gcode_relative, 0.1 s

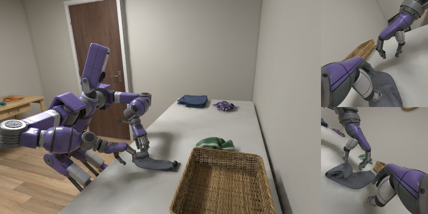R 462 -278 853, 38 15 -91, 85 34 41, 36, tips 15 21 125, 21 72 125, 4 73 125, -13 73 121. L 483 -157 853, 12 -13 -98, -66 73 -18, 44, tips 15 -17 125, 21 -76 125, 4 -76 125, -13 -77 122. Base. Camera 838 -1069 1393, -23 93 -30, 97 23 -5

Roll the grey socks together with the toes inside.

T1 G91 G1 X6.0 Y-5.7 Z0.9 A0.0 B0.0 C1.5 S36.9
T2 G91 G1 X-2.8 Y5.7 Z-1.0 A-0.5 B0.0 C-2.0 S42.3
T2 M100 (thumb) -1.0 3.7 0.1
T2 M100 (middle) 0.0 3.0 0.0
